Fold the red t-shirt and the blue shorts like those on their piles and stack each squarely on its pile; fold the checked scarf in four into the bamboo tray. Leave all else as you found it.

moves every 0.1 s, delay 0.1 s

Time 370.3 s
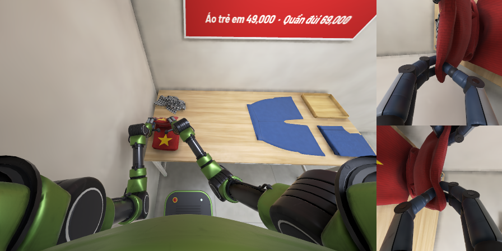C558 R466685370450542576477409535002t500488646i512507647m488507648e538652264 L437685370511542590496591458002t500512645i512492648m488492647e444656243 E500557

R501505490 L501504490
hold
hold
hold
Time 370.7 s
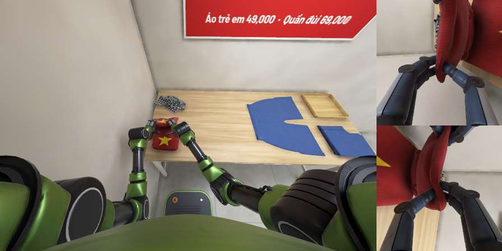C558 R466687367450541576478409534002t500488646i512507647m488507648e540653261 L437687367511541591496591460002t500512645i512492648m488492647e445657239 E500557

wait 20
R501496500 L501496501
R501492503 L500492503
R501486507499500500500 L500486506499501501500
R500481510 L500482510498501501500
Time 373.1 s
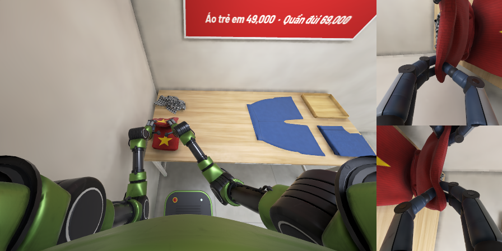C558 R466686368450541576478409534002t500488646i512507647m488507648e540653261 L437686368511541591496591460002t500512645i512492648m488492647e445657239 E500557

R500476513498500499500 L500477513
R500473516 L500473516497500500500
R500471517498500498500 L500471517497500500500
R500470518498499498500 L500470519497500501500
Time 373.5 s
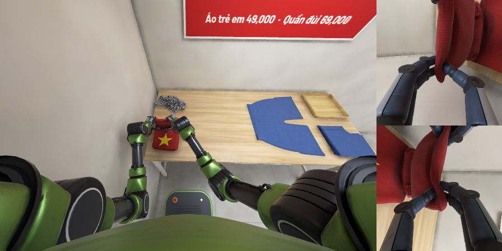C558 R466679372450542576477409536002t500488646i512507647m488507648e538651265 L437680371511543590495590458002t500512645i512492648m488492647e444656245 E500557

R500469518497499498500 L500469519497500501500
R500468519 L500468519497500501500
R500467519498500499500 L500466519497500500500
R500466520498500498500 L500466520497500500500
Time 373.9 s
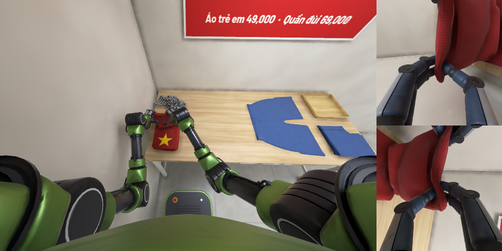C558 R466670378451545574475411538002t500488646i512507647m488507648e534648272 L436670377511546588494589455002t500512645i512492648m488492647e443655254 E500557

R500468520497500498500 L500468521
R500472522 L500473522497500501500
R501481525498501499500 L500482525
R501490529 L500490528
